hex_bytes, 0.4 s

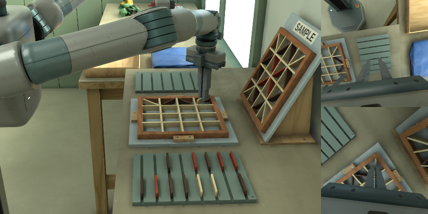R 150 567 1267, 0 100 0, 74 0 -68, 5. L 8 446 1500, 0 100 0, -4 0 100, 30. Camera 602, 0 43 90, 100 0 0

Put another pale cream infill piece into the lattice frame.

7FF8018A68008007FFFFF8018028008008007FFC3C
